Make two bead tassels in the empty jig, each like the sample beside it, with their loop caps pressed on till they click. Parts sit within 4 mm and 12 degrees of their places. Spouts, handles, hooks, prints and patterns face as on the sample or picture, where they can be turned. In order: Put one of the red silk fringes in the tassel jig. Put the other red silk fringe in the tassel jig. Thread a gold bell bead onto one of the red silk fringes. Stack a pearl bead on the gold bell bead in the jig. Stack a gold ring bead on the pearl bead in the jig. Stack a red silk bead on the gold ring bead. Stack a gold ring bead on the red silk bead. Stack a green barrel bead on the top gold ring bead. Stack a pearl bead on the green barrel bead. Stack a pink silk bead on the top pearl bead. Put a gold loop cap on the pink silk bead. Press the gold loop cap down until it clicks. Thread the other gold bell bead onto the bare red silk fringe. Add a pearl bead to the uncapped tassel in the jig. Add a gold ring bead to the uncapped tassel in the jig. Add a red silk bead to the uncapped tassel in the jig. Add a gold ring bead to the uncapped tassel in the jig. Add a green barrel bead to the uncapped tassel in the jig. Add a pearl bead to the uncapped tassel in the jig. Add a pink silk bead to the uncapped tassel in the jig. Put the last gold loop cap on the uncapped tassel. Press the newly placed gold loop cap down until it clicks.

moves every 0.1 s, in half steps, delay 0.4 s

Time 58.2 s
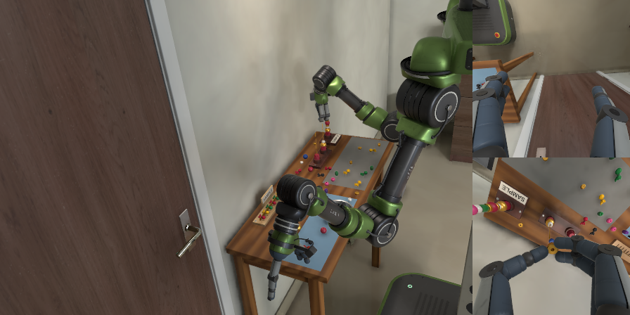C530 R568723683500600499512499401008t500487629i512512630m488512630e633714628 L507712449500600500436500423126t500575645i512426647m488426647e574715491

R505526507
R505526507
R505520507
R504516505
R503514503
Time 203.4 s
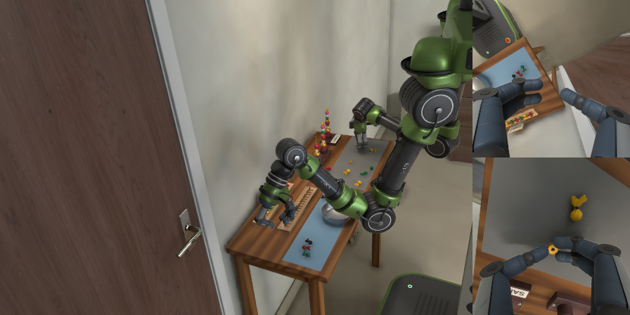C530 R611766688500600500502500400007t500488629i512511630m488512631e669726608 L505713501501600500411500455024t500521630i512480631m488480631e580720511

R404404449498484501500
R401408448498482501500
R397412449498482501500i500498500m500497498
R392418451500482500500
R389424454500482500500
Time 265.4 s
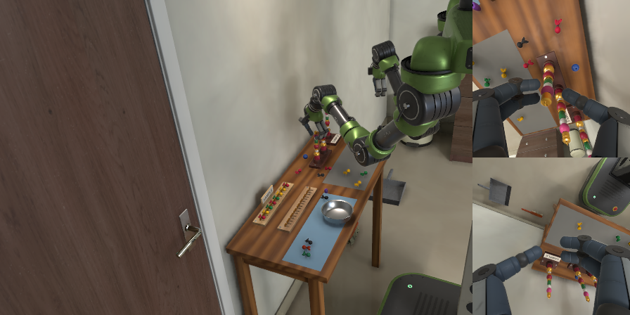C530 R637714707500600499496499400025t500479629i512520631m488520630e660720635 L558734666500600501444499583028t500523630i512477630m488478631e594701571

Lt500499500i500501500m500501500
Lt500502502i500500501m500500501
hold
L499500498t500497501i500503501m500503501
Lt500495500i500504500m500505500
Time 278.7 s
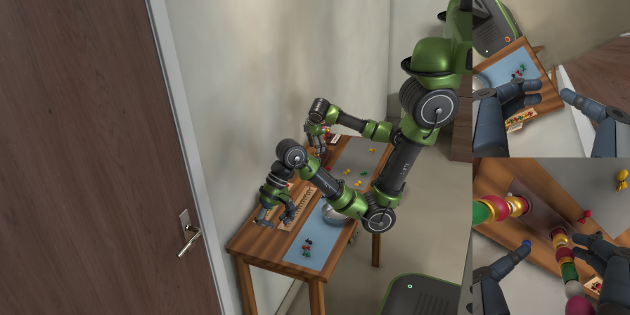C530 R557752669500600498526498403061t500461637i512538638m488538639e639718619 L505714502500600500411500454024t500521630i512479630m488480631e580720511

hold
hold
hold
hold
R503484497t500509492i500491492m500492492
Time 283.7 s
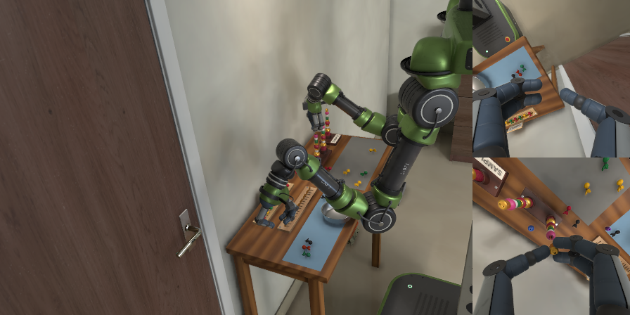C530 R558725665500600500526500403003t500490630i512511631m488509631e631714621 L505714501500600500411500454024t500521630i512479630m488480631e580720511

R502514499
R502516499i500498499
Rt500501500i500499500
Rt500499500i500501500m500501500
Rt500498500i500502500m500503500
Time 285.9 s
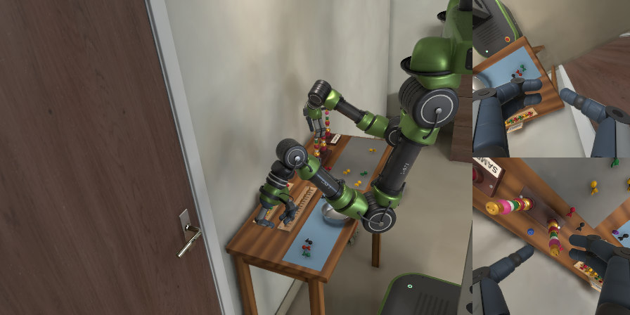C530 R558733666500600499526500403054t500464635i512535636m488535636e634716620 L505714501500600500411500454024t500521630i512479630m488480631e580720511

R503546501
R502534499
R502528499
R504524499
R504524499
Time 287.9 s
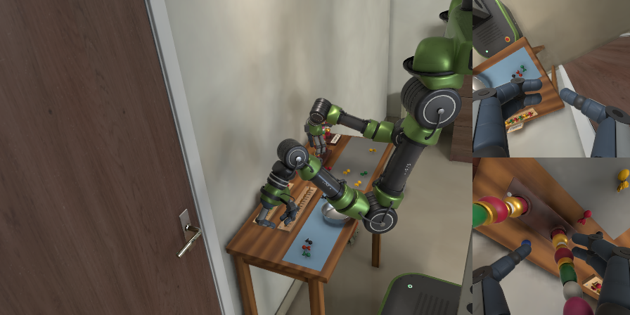C530 R557753668498600499526499403060t500461638i512538639m488538639e639718619 L505714501500600501411500454024t500521630i512479630m488480631e580720511

R502470499
R502470499
R502474499
hold
R503492501
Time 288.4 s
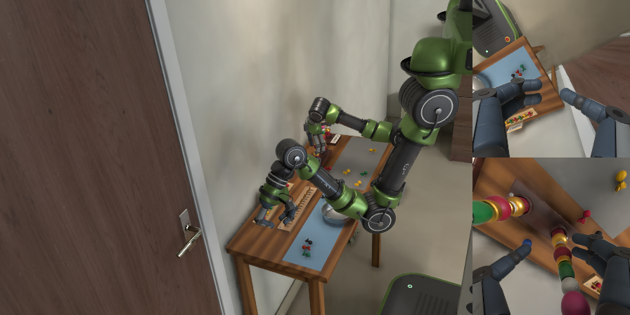C530 R557751669500600499526499403060t500461638i512538639m488538639e639718619 L505714502500600500411500454024t500521630i512479630m488480631e580720511

hold
hold
hold
R503484497t500504494i500496494m500496494
R504466492t500511492i500488492m500488492
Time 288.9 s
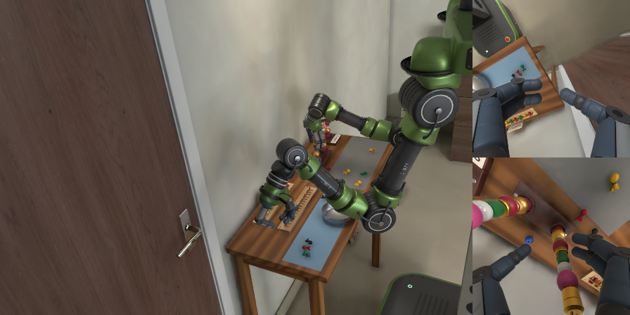C530 R557747669500600500526500403060t500461638i512538639m488538639e638718619 L505713501500600500411500454024t500521630i512479630m488480631e580720511

R502440489t500511493i500488493m500489493
R503424484t500510496i500490497m500490497
R503422484t500507499i500494499m500494499
R504432486t500506500i500495500m500495500
R503454490t500503500i500498500m500498500
Rt500503498i500497499m500497499
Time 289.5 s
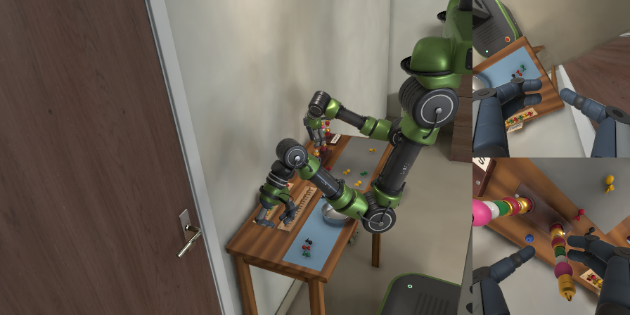C530 R557743668499600500526500403041t500470631i512528632m488528632e637717620 L505714501500600500411500454024t500521630i512479630m488480631e580720511

Rt500502500i500497500m500497500
Rt500504498i500497499m500497499
Rt500507497i500495498m500495498
Rt500500501i500500501m500499500
Ri500501501
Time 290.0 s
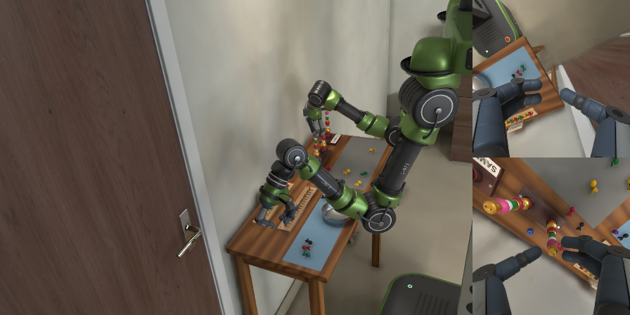C530 R558732666499600500526500403026t500478629i512521631m488522631e634716620 L505714501500600500411500454024t500521630i512479630m488480631e580720511

R504500501
R505500502t500504500i500496500m500497500
Rt500505500i500495500m500496500
Rt500505500i500495500m500496500
Rt500505500i500495500m500496500
Rt500505500i500495500m500496500
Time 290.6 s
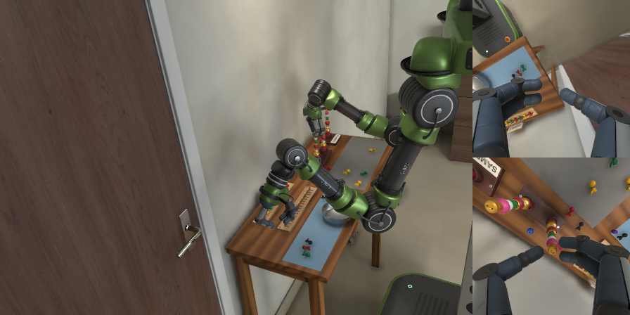C530 R557731665500600500526500403020t500481629i512519630m488518630e633716620 L505714501500600500411500454024t500521630i512479630m488480631e580720511

Rt500505500i500495500m500496500
Rt500505500i500495500m500496500
Rt500499500i500499500m500498501
Rt500501498i500499499m500499499
Rt500502498
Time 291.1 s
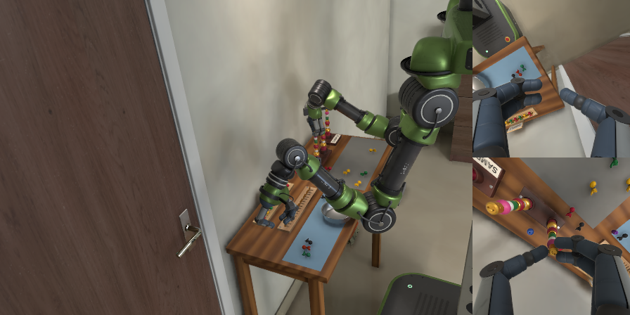C530 R558731666500600500526500403007t500488629i512512631m488513630e634716620 L505714501500600500411500454024t500521630i512479630m488480631e580720511

R502498499500502500500t500504498i500499499m500499499
R502496499500504500500t500503499
R502494499500508500500
R503494501500512500500
R503494501500512500500
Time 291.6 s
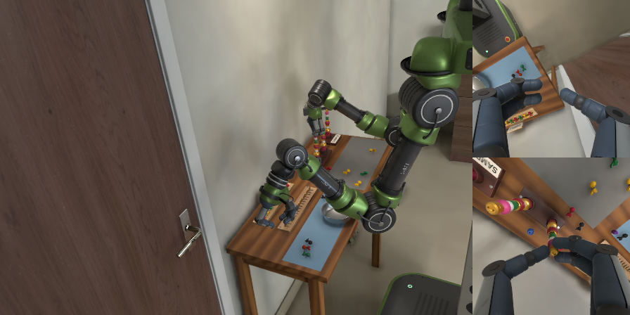C530 R558731666500600500526500403003t500490629i512509631m488511630e634716620 L505714501500600500411500454024t500521630i512479630m488480631e580720511

R503494501500510500500
hold
hold
hold
R502500499
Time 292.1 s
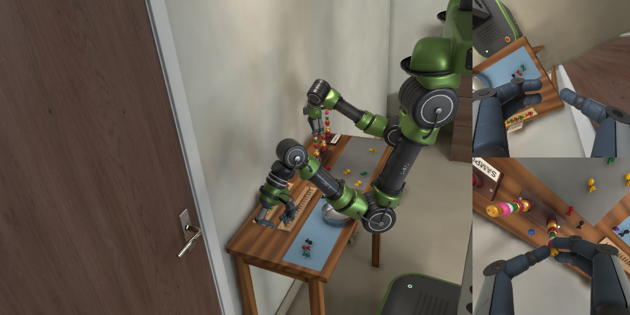C530 R558731666500600500520500402003t500491629i512510631m488511630e633715620 L505714501500600500411500454024t500521630i512479630m488480631e580720511

R502504499
hold
R504506501t500501500
Rm500499500
Rt500499500i500501500m500501500
Rt500498500i500503500m500502500
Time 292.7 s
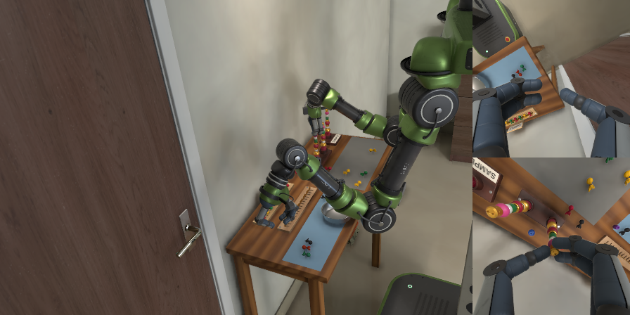C530 R558731666500600499519500402003t500491629i512510631m488511630e632715621 L505714501500600500411500454024t500521630i512479630m488480631e580720511

Rt500496500i500504500m500504500
Rt500495500i500505500m500505500
Rt500490500i500509500m500509500
Rm500506500
hold
hold
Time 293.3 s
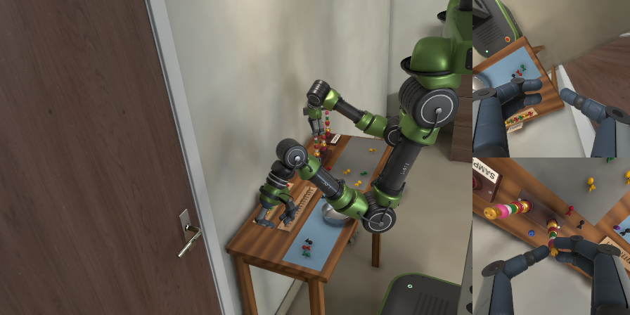C530 R558731666500600499519500402006t500489630i512511631m488513631e633715620 L505714501500600500411500454024t500521630i512479630m488480631e580720511

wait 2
R502488499t500492500i500508500m500508500
R502476499t500484507i500516507m500516507
R502456499t500484508i500515508m500515508
R504442499500498500500i500510506m500510506
R511440494500492500500t500496502
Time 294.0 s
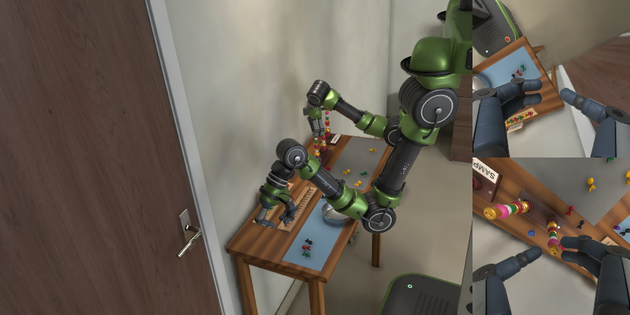C530 R558731666500600499519500402025t500478630i512521631m488521631e633715620 L505714501500600500411500454024t500521630i512479630m488480631e580720511

R519444489500482500500
R533454480500472500500i500501500m500501500
R542460475500464500500
R549464470500458500500
R551464470500454500500
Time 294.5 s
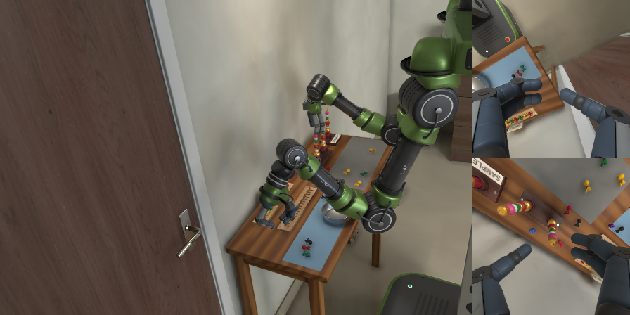C530 R558724665500600500520500402059t500461638i512537639m488537638e630714621 L505714501500600500411500454024t500521630i512479630m488480631e580720511

R551466470500454500500
R547470471500458500500
R540476475500464500500
R532482482500472500500
R521488488
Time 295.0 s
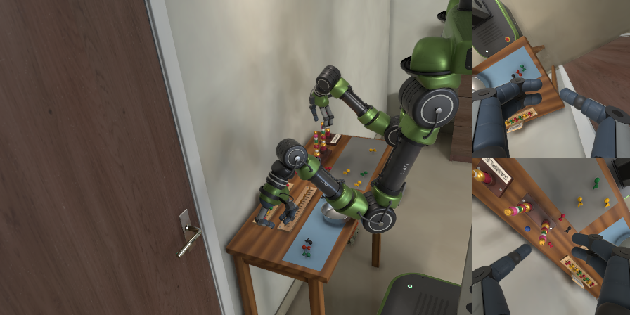C530 R565716661500600500541500409060t500461638i512538639m488538639e634716620 L505714501500600500411500454024t500521630i512479630m488480631e580720511

hold
hold
hold
hold
hold
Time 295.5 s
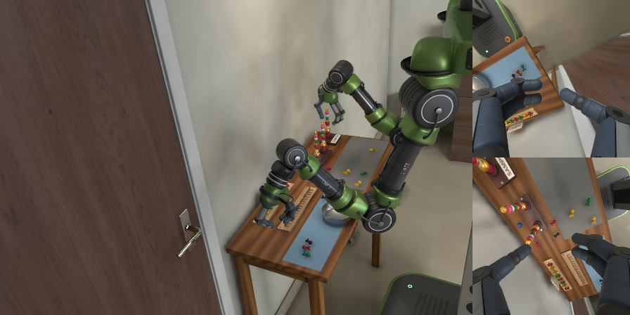C530 R572712657500600500561500421060t500461638i512538639m488538639e638718619 L505714501500600500411500454024t500521630i512479630m488480631e580720511

hold
hold
hold
hold
hold
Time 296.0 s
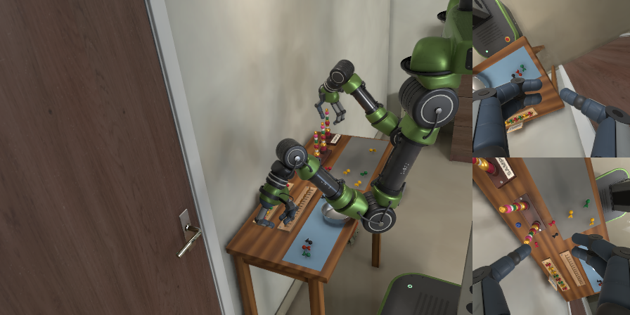C530 R573711656500600500562500421060t500461638i512538639m488538639e638718619 L505714501500600500411500454024t500521630i512479630m488480631e580720511

hold
hold
hold
hold
hold
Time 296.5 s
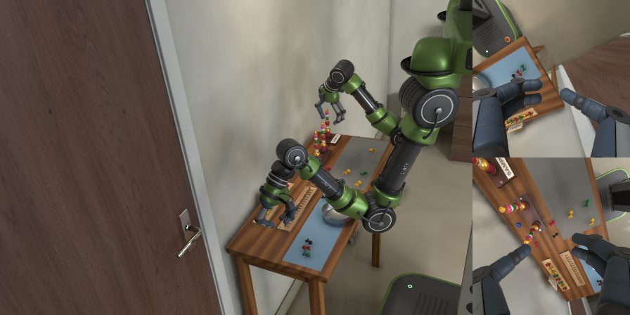C530 R573711656500600500562500421060t500461638i512538639m488538639e638718619 L505714501500600500411500454024t500521630i512479630m488480631e580720511

done
